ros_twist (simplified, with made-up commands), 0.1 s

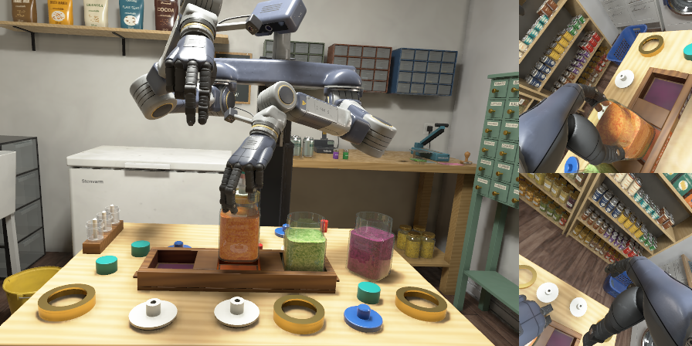R 663 -199 1162, 0 0 -100, 100 0 0, 96, tips 15 -13 123, 24 106 124, 7 106 126, -10 40 66, -21 39 60. L 583 -123 989, 0 0 -100, -86 51 0, 70, tips 16 -3 125, 24 -89 126, 6 -88 126, -10 -43 56, -22 -41 51. Base. Camera 1277 -132 1187, -98 6 -19, 5 100 5

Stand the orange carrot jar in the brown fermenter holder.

right_twist: {linear: {x: 0.000, y: 0.000, z: 0.000}, angular: {x: 0.00, y: 0.00, z: 0.00}}
right_gripper: {position: 0.096}
right_thumb: {thumb_x: 0.000, thumb_y: 0.000, thumb_z: 0.000}
right_index: {index_x: 0.000, index_y: 0.000, index_z: 0.000}
right_middle: {middle_x: 0.000, middle_y: 0.000, middle_z: 0.000}
right_ring: {ring_x: 0.000, ring_y: 0.000, ring_z: 0.000}
right_little: {little_x: 0.000, little_y: 0.000, little_z: 0.000}
left_twist: {linear: {x: 0.000, y: 0.000, z: 0.000}, angular: {x: 0.00, y: 0.00, z: 0.00}}
left_gripper: {position: 0.055}
left_thumb: {thumb_x: 0.000, thumb_y: 0.000, thumb_z: 0.000}
left_index: {index_x: 0.000, index_y: 0.000, index_z: 0.000}
left_middle: {middle_x: 0.000, middle_y: 0.000, middle_z: 0.000}
left_ring: {ring_x: 0.000, ring_y: 0.000, ring_z: 0.000}
left_little: {little_x: 0.000, little_y: 0.000, little_z: 0.000}
cmd_vel: {linear: {x: 0.000, y: 0.000}, angular: {z: 0.00}}
